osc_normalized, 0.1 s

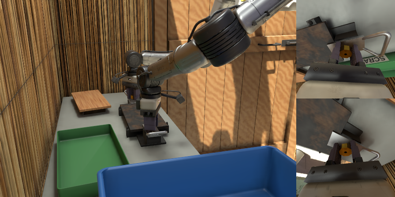R 447 -350 885, 0 0 -100, 63 -77 0, 29. L 449 -13 884, 0 0 -100, 43 90 0, 29. Base. Camera 657 845 1265, -21 -93 -31, -97 23 -2

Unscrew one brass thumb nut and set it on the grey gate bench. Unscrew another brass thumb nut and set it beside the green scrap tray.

[0.000, 0.000, 0.000, 0.001, 0.000, 0.327, 0.99, 0.000, 0.000, 0.000, 0.000, 0.001, 0.324, 0.99, 0.000, 0.000, 0.000]
